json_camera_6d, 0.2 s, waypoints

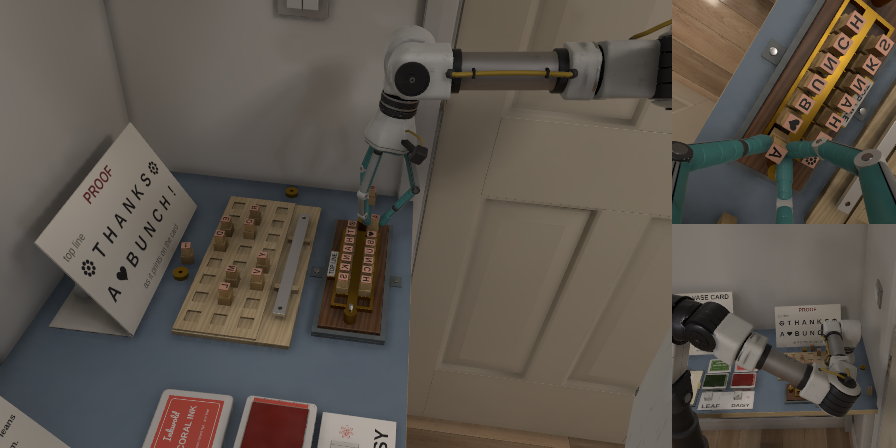R 61 -10 992, -17 81 56, -98 -18 -3, 9, tips 0 -19 199, 5 4 199, -6 4 199. Base. Camera 691, 5 -77 -64
{"arm": {"position": [0.061, -0.010, 0.992], "rotation": [-0.074, 0.552, -0.831, -0.983, -0.180, -0.032], "gripper": 0.009, "thumb": [0.000, -0.019, 0.199], "index": [0.005, 0.004, 0.199], "middle": [-0.006, 0.004, 0.199]}, "base": [0.000, 0.000, 0.000]}

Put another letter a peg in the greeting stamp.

{"arm": {"position": [0.060, -0.005, 0.993], "rotation": [-0.073, 0.551, -0.831, -0.981, -0.192, -0.041], "gripper": 0.000, "thumb": [0.000, -0.007, 0.196], "index": [0.000, -0.004, 0.196], "middle": [-0.001, -0.004, 0.197]}, "base": [0.000, 0.000, 0.000]}
